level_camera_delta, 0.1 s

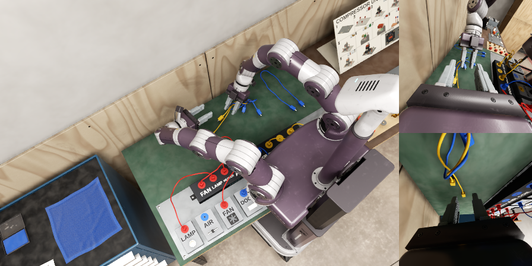R -22 1454 737, -38 82 -43, 76 1 -65, 33. L -130 1353 682, 75 29 60, 65 -11 -76, 46. Base. Camera 1554, -11 91 39, 99 12 0

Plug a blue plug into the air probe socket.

R537496538499512499500 L510517512494502511500 B500500500
